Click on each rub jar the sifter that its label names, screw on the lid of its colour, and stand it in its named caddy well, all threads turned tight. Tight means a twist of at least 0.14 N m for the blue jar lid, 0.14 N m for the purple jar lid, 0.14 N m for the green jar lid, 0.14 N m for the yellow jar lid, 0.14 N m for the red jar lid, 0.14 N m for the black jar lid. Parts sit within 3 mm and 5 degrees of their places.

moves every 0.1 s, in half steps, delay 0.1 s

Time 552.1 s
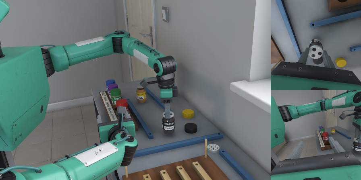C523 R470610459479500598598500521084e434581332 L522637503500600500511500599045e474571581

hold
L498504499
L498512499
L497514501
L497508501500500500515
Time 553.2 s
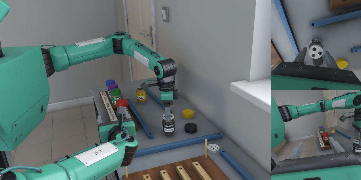C523 R470610459479500598598500521084e434581332 L523639503500600500510500599060e474572580

L548452504498448499500e511474476
L570454507498426499500
L580480507500414500500
L579514508500414500500
L561554506501434498500
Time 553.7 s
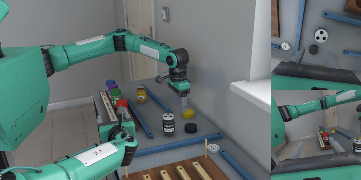C523 R470610459479500598598500521084e434581332 L537630505500600500460500592070e477568574

L538580505499458497500e517538468
L516574501499480497500e511534481
Re503496502 L503552502e505524489
L497526501
L497508501500500500500
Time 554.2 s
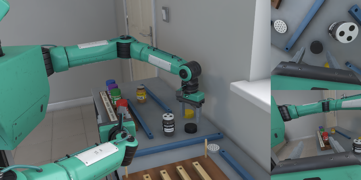C523 R470610459479500598598500521084e434580332 L547646506500600500430500572070e480575568

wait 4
L498498499
hold
hold
hold
L499506504
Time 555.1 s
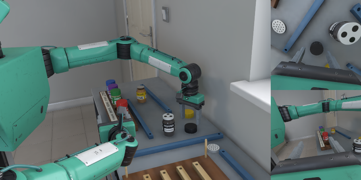C523 R470610459479500598598500521084e434580332 L547647506500600500430500572070e480576568

L500518510
L500534510
L500544507
L498540503
L499526502
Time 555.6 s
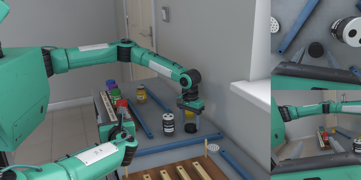C523 R470610459479500598598500521084e434580332 L547655508500600500430500572070e480579568

L498516499
L498510499
hold
hold
L497498501500500500460
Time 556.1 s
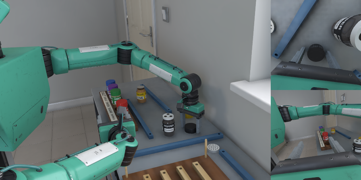C523 R470610459479500598598500521084e434580332 L547659508500600500430500572070e480582567

L497498501500500500460
L497500501500500500460
L497500501500500500490
L497500501500500500490
L500500500500500500490
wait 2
L497500501
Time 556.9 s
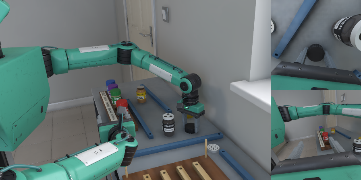C523 R470610459479500598598500521084e434580332 L547659508500600500430500572052e480582567

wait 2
L497484501
L497466501e501482498
L497436501e503464499
L496414499500498500500e501462503
Re500508500 L487402501501490498500e494458513
L475402505500478500500e489454519
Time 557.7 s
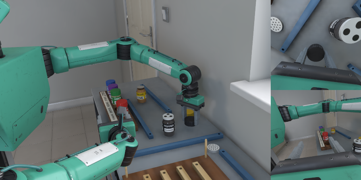C523 R470610459479500598598500521084e434580332 L547648507500600500430500571052e480576569

L449422506500458500500
L427442508500436500500
L413470510500424500500
L414488509497424501500
L433500505497442501500e480496532
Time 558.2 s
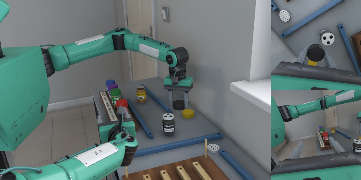C523 R470610459479500598598500521084e434581332 L533630509501600500406501535052e474567580

L457500502500464500500
L480500501502482501500
L492500502
hold
hold
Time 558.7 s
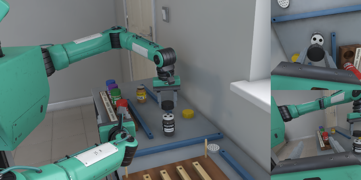C523 R470610459479500598598500521084e434581332 L523630510500600501400500505052e471566585

L498502489
L496506478498500499500
L496514468
L495518465
L497516476
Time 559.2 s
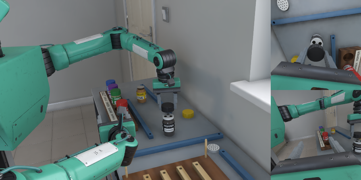C523 R470610459479500598598500521084e434581332 L523632506500600500400500505052e472567583

L497512491
L498508499500488500500
L497510501500476500500
L498512499498468499500e502504497
L497512501498468499500e501502498
